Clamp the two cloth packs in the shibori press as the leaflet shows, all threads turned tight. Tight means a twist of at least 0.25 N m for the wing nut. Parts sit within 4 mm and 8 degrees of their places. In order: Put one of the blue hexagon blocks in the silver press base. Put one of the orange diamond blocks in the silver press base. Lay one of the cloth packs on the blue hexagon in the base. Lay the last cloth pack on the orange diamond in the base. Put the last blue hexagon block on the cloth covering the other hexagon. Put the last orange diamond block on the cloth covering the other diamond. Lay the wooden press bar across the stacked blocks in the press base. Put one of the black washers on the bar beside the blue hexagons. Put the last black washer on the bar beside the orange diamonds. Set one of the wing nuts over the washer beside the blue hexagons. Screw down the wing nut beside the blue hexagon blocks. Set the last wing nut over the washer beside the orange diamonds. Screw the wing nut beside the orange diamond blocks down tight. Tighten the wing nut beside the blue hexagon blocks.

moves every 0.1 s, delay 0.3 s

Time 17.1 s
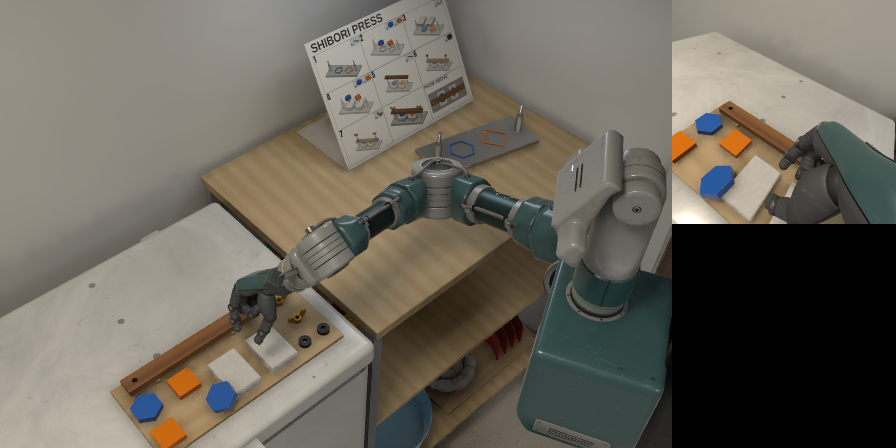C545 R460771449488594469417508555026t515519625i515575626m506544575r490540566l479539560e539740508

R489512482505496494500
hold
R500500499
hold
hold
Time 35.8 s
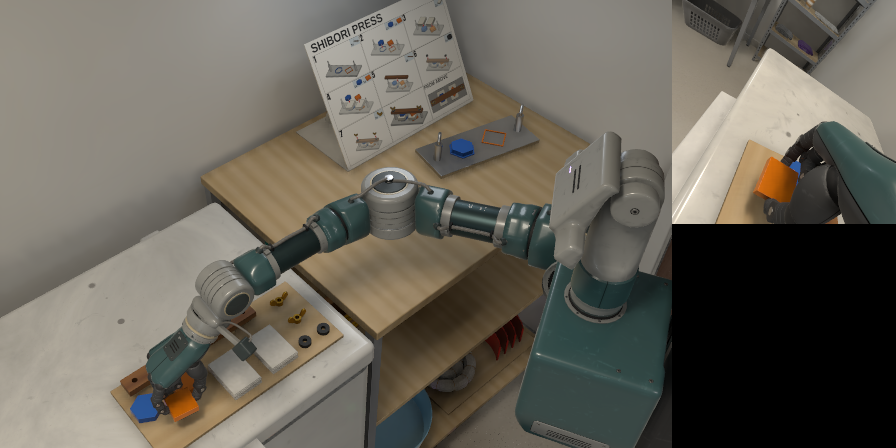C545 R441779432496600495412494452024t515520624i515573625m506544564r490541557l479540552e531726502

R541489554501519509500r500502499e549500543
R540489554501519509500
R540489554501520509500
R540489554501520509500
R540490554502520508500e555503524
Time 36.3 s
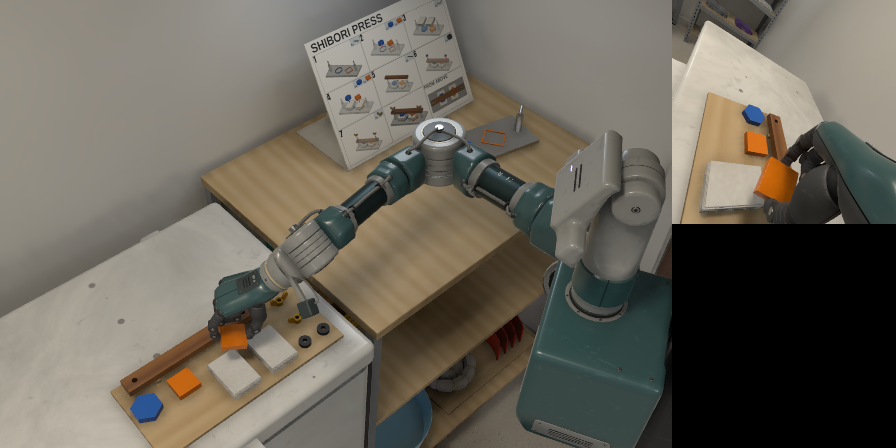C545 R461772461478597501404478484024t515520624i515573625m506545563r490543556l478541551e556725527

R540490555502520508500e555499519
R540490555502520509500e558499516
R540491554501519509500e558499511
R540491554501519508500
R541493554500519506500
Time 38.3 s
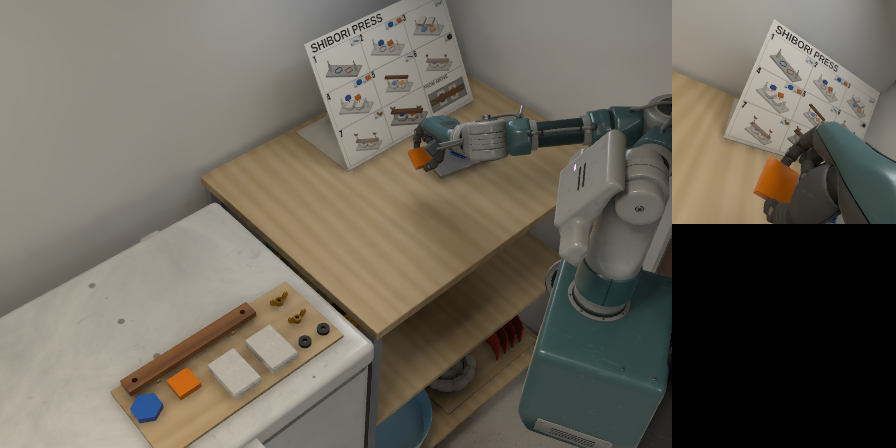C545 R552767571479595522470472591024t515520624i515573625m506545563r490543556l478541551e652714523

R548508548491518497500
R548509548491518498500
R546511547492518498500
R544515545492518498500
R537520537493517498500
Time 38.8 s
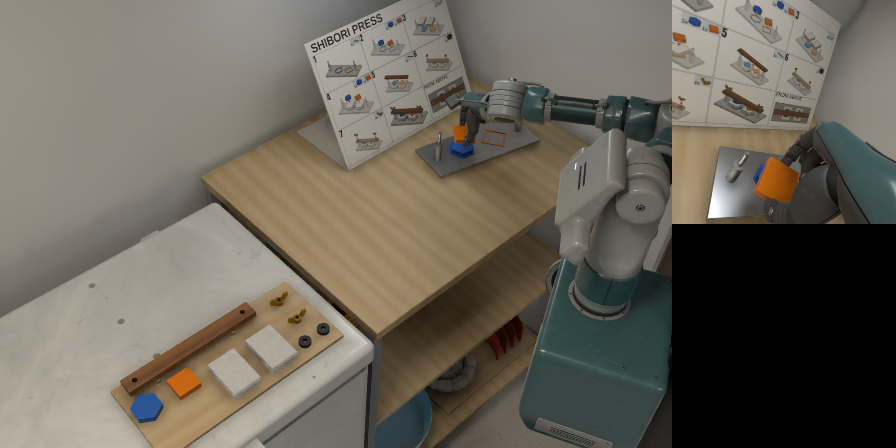C545 R578771596489599511501489599024t515520624i515573625m506545563r490543556l478541551e654713522

R523524522496513499500
R509523509499509499500
R501514501
hold
R500499498
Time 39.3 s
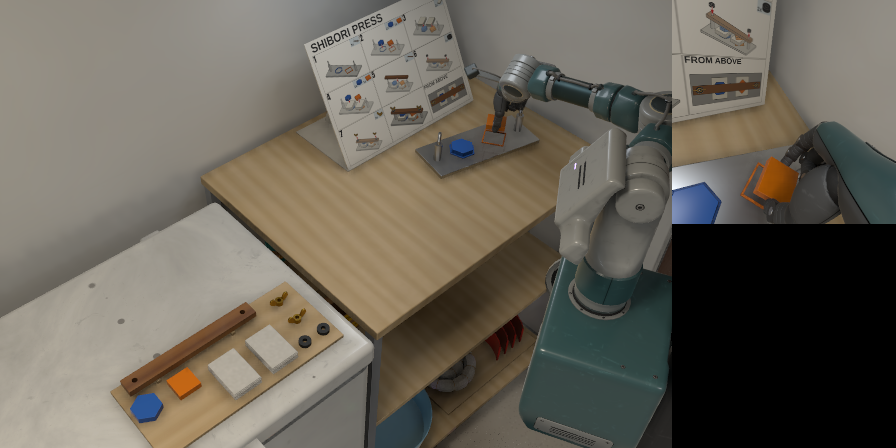C545 R596781614492600501528501596024t515520624i515573625m506545563r490543556l478541551e647715527

hold
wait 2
R499499498
R498499498
hold
hold
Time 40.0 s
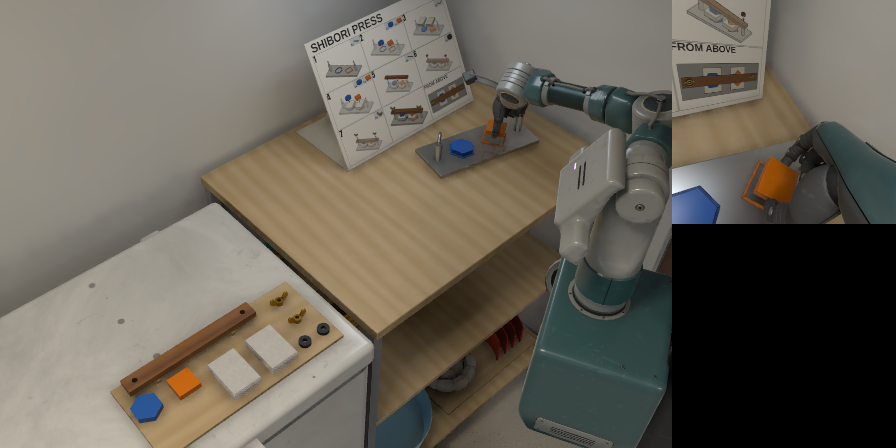C545 R596784614493600502530500595024t515520624i515573625m506545563r490543556l478541551e646715527

hold
R501504499
R500509499
R500511499
R500509499
R501507499
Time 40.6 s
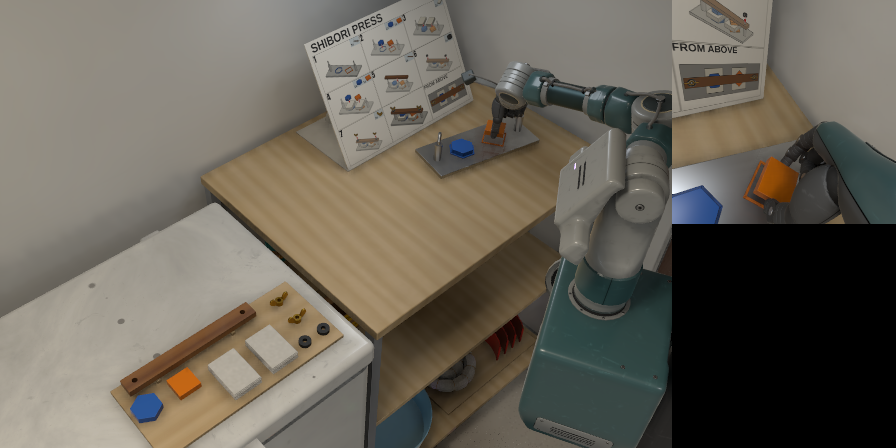C545 R596785614493600502530500595024t515520624i515573625m506545563r490543556l478541551e645715527

R500505499
hold
R500500498
hold
hold
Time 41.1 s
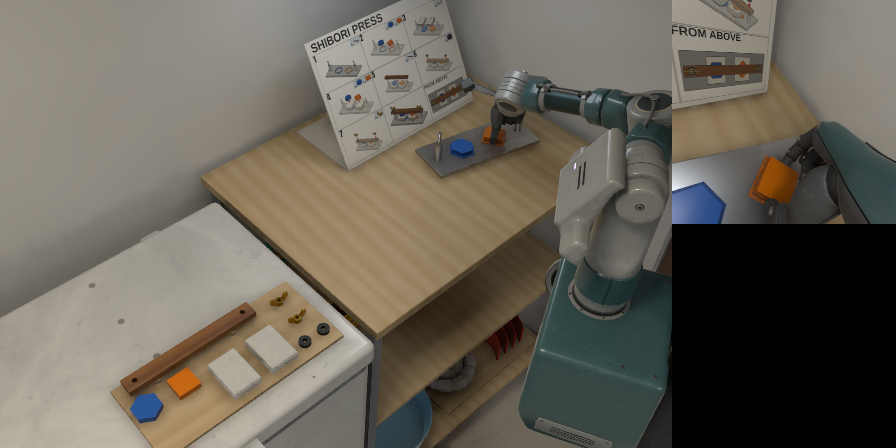C545 R596789615493600502530500595024t515520624i515573625m506545563r490543556l478541551e644715528

Rt501509499i501491499
Rt500499500i500499500
Ri500501500
Rt500499500i500502500
Rt500498500i500502500
Rt500497500i500502500
Rt500492500i500509500m500499504r500498504l500500502
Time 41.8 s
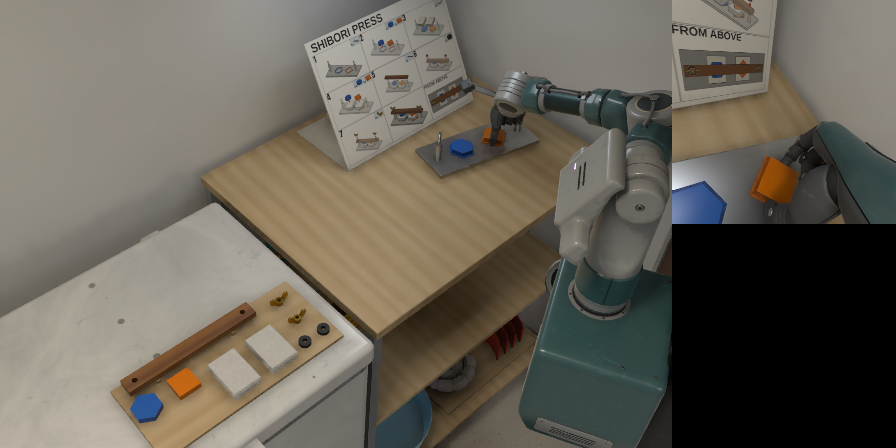C545 R596789614493600502530500595027t515518624i515574625m506545563r490543556l478541551e645715528

Ri500511500m500499506l500499503
Rr500498507l501498506
Ri500502500m500500506r500500504l500499504
Rm500500506r500500504l500500503
Rr500500502l500500503
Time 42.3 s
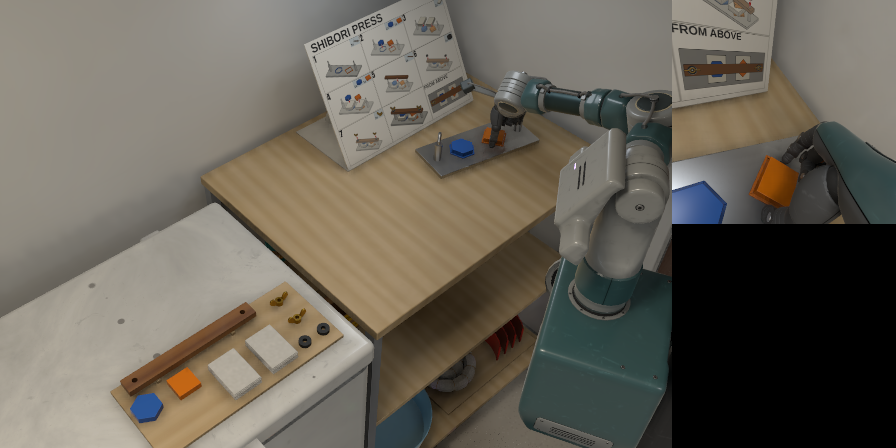C545 R596789614493600502530500595039t515511624i515584625m506544567r490541559l478540553e645715528

Rm500500503r500500502l501500502
Rr500500502
Rl501500501
Rr500499501
Rr500499501
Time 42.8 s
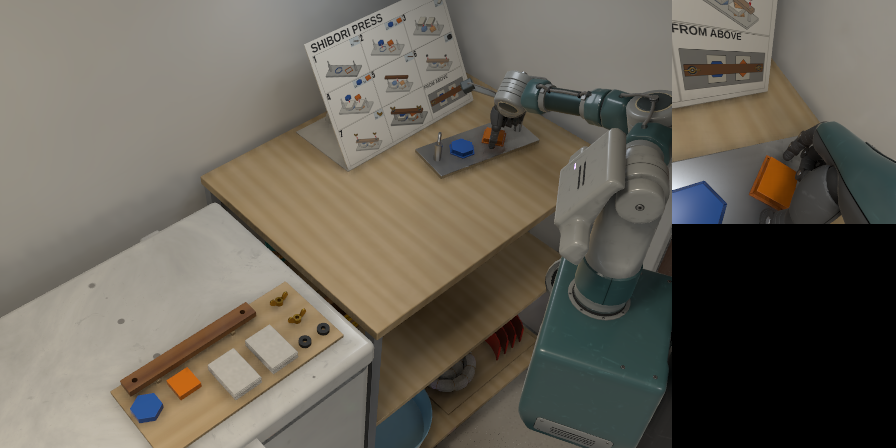C545 R596789614493600502530500595040t515509624i515585625m506543574r490541565l479539559e645715528

R500496499t500494500i500506500
R500492499t500488500i500511500
R500484498500499500500t500484500i500515500e504503498
R500475498t500485499i500514499
R493470490502497501500
R479469476504494502500
R465474462507493503500
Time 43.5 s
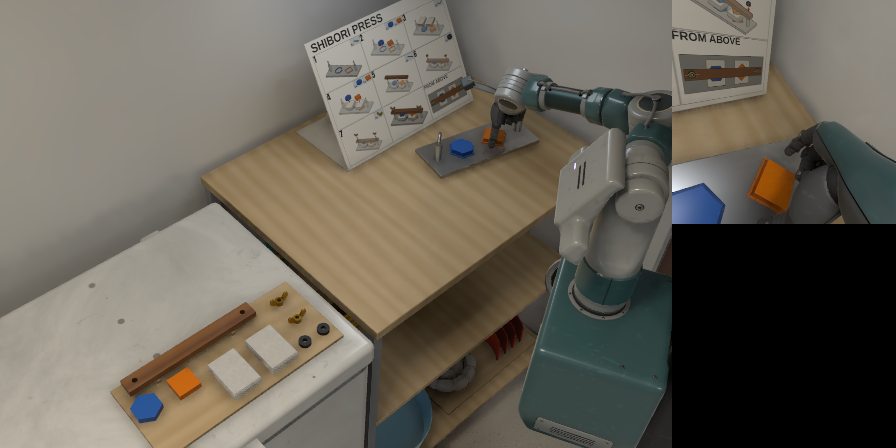C545 R596785614493600502529500596061t515495625i515599626m506543574r490540566l479539559e646716527

R457482455508492503500
R454490452508492503500
R453494451508492503500
R453496451509492504500
R452497451509492504500e489507508
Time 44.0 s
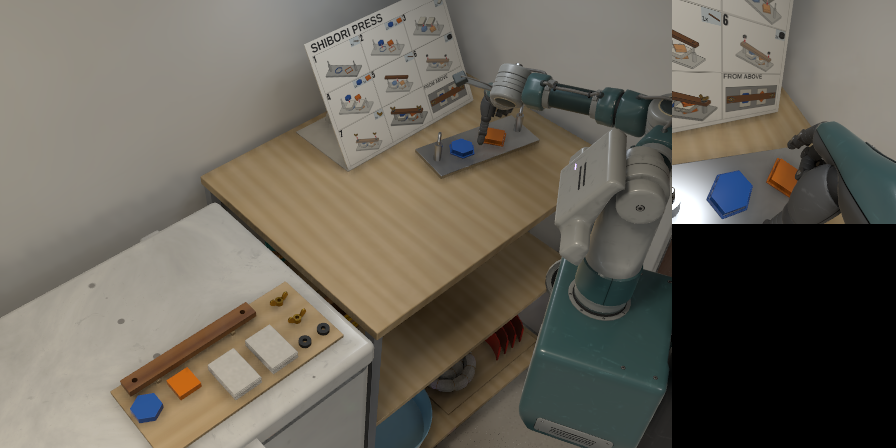C545 R581772599488599511519491598070t515489623i515604624m506543574r490540566l479539559e651714523

R452498451508492503500
R452497452508492503500
R453497451508492503500
R454498450507492503500
R455500449505491503500
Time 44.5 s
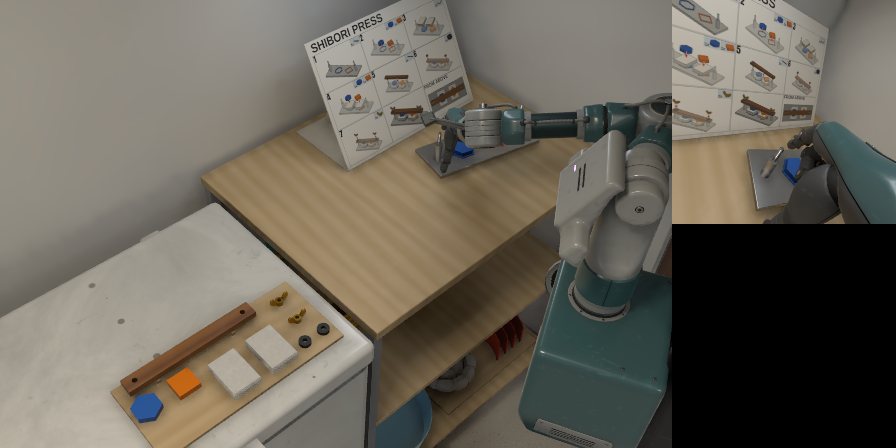C545 R556770575480595524506477597070t515489623i515604624m506543574r490540566l479539559e644717528

R456501449504491503500
R458502449502491502500
R459502448500490502500
R461503446499489502500e454510508
R462505445497489501500
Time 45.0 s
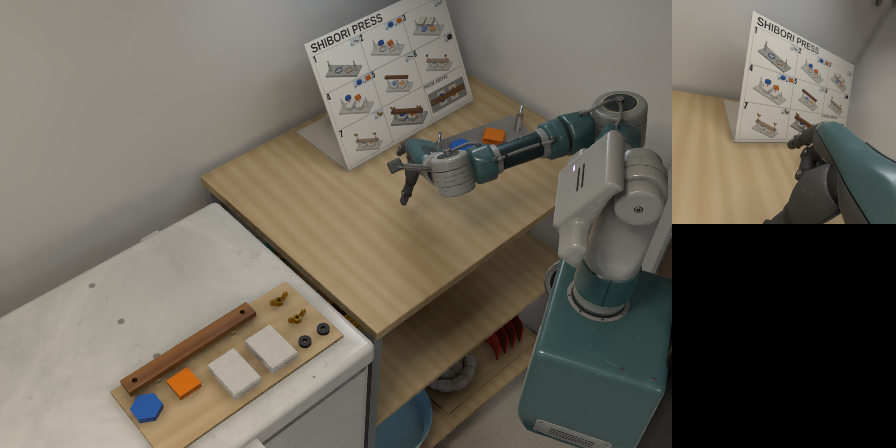C545 R531770550471591530493466594070t515489623i515604624m506543574r490540566l479539559e623723537

R463505445495488501500
R465507445493487500500
R466508445492487500500e458509497
R466508445491487500500e457507494
R466508444491487500500
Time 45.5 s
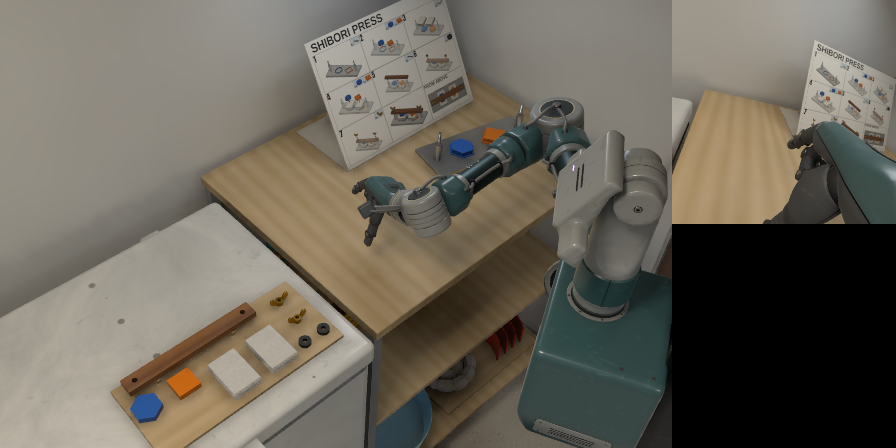C545 R511772522464591519475471592070t515489623i515604624m506543574r490540566l479539559e598729539

R466508444491487500500
R466509444491487500500
R466509445491487500500e461510484
R467508446491487500500e463507483
R468507448491488500500e466508482
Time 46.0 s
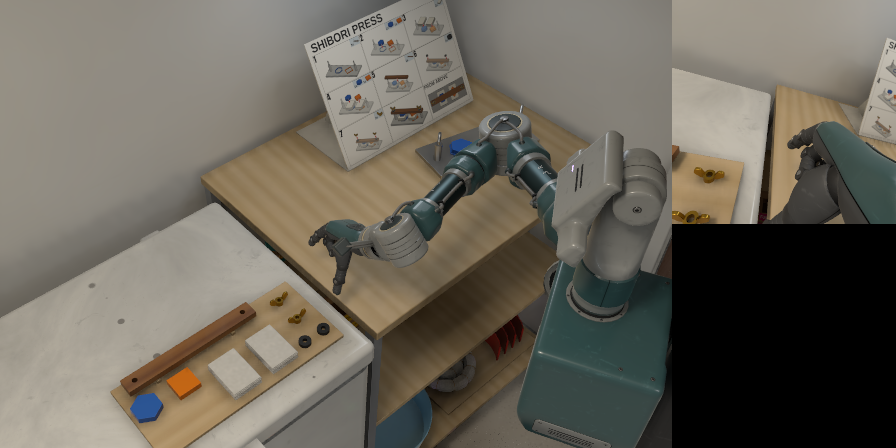C545 R492777493462592496454485588070t515489623i515604624m506543574r490540566l479539559e575735534

R472507454492489500500e471509482
R478506463494492500500
R487503476496495500500
R495501489
hold
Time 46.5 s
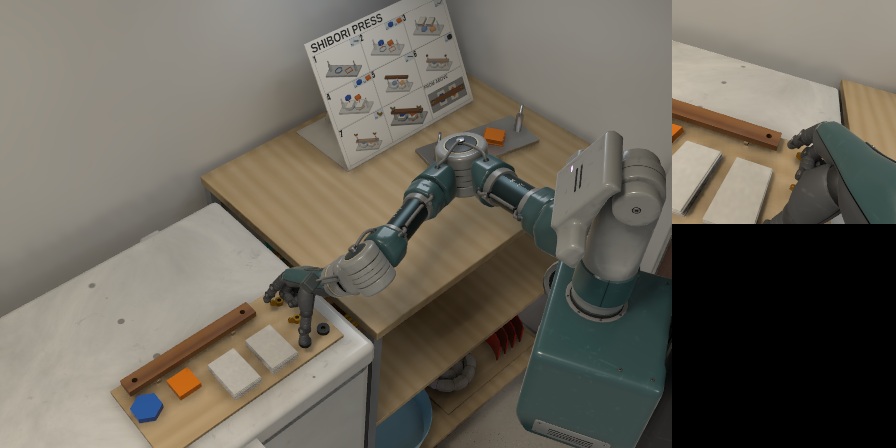C545 R476781466466591475437498577070t515489623i515604624m506543574r490540566l479539559e558739525

hold
hold
hold
hold
R501500499
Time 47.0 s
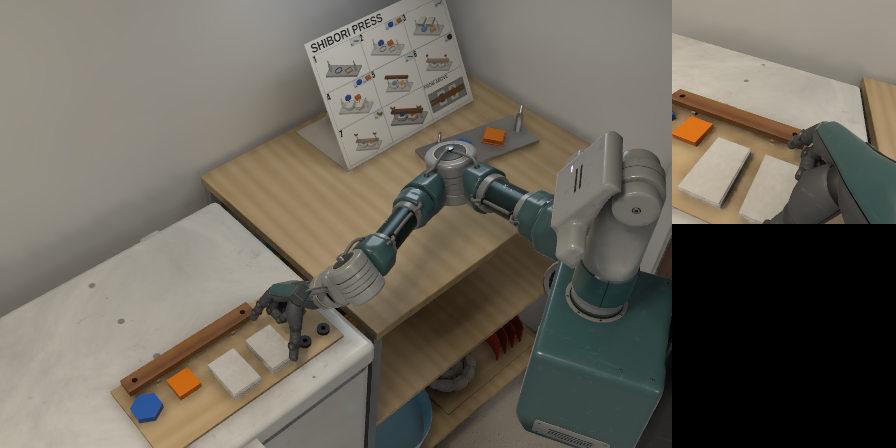C545 R474782462467590471435500576070t515489623i515604624m506543574r490540566l479539559e556740524

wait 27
R499506497
R498512496
R498515497
R500514499
R500511499
R501508499
R501504499
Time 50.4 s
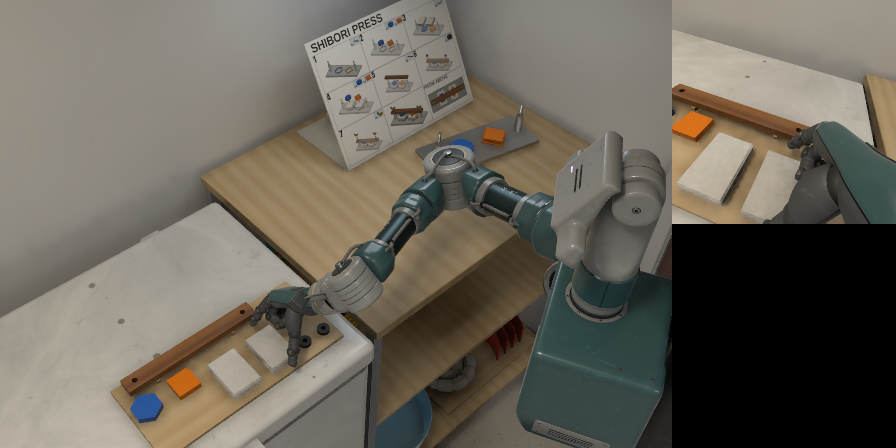C545 R473787462467590471435500576070t515489623i515604624m506543574r490540566l479539559e556743523

hold
hold
hold
hold
hold
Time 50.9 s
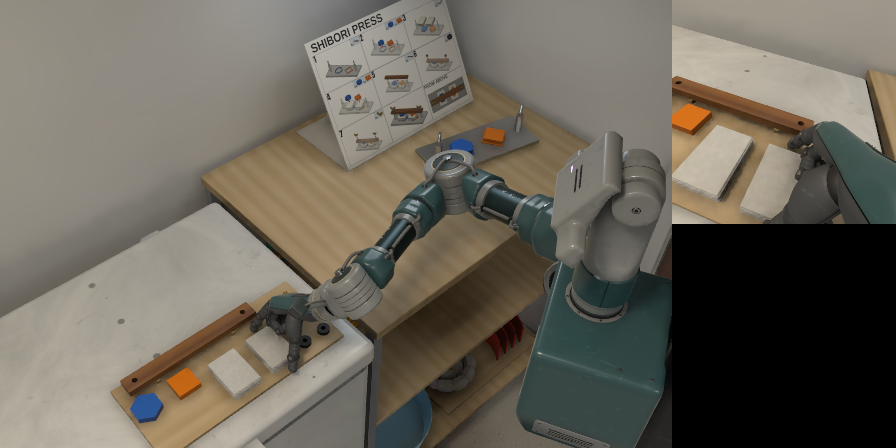C545 R473790462467590471435500576070t515489623i515604624m506543574r490540566l479539559e557745523

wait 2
Rt500505501i500493501
Rt500508501i500491501
Ri500492501
Rt500505500i500494500
Rt500504500i500494500
Rt500501500i500499500
Rt500507501i500494501m500500499r500500499
Rt500513502i501488502m500500497r500500497l500500497
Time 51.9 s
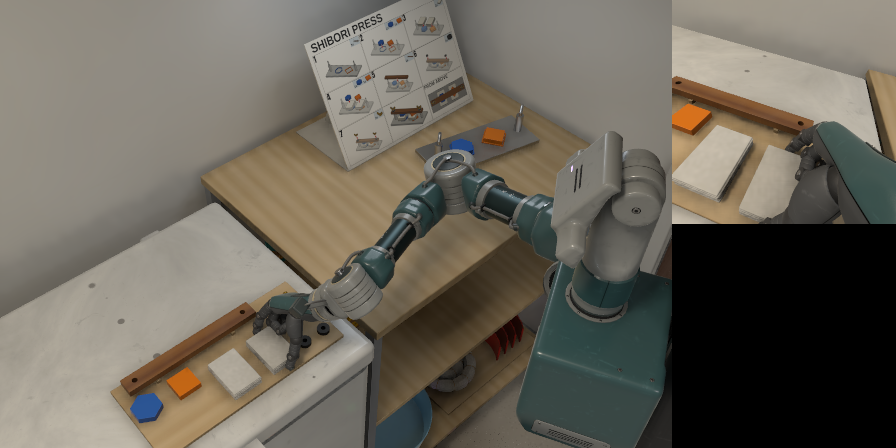C545 R473790462467590471435500576057t515497624i515594625m506543574r490540566l479539559e557744523

Rt500517501i501483501
Ri501483501m500500497r500500497
Rt501516501m500500497r500500497l501500498
Rm500500497l501501498
Rm500500497r500500497l501501498
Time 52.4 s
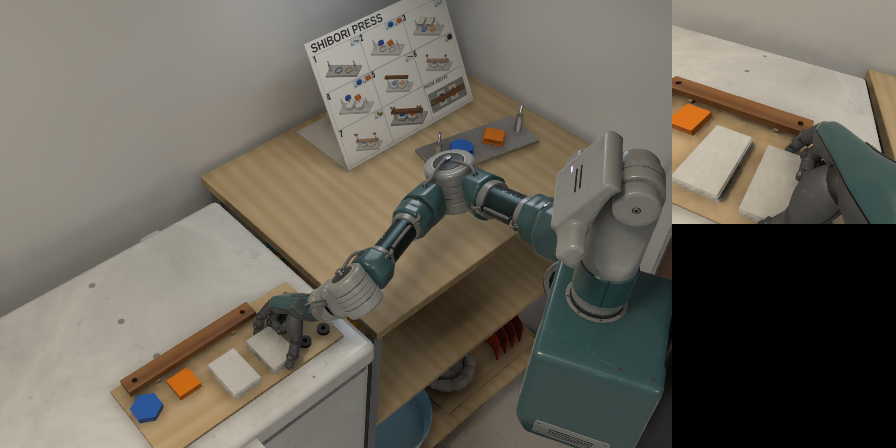C545 R473790462467590471435500576054t515499625i515593626m506544570r490540562l479539556e557744523

R500498499m500500497r500500497l500500498
R502489500e499491502
R505477504501501500500m500500497r500501497l500500498
R515471519501502500500
R526471534502503500500
R535475547502503500500m500501498r499501499l500501499e549480529
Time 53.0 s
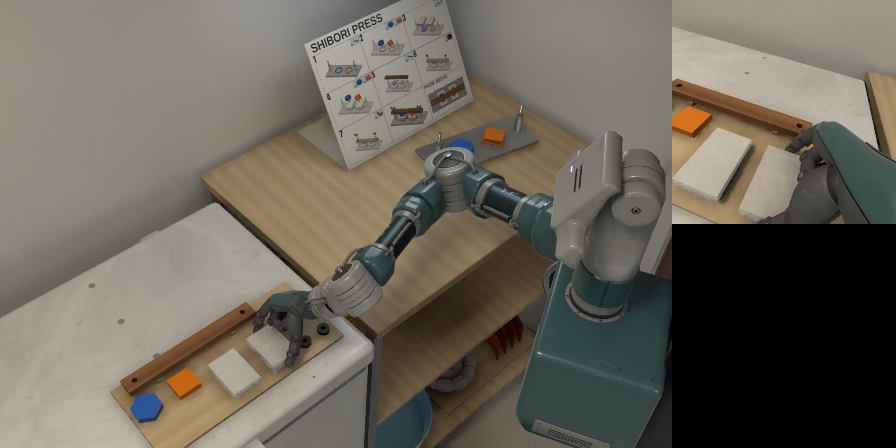C545 R474786463467590472435500576054t515499625i515593626m506544566r490540558l479540553e557741524

R538479550502503501500e558480528
R539483552503503501500e564481524
R539485552503503500500r500502499l500501499e567483518
R539484552503503500500e570482512
R539485552502503500500e571482505
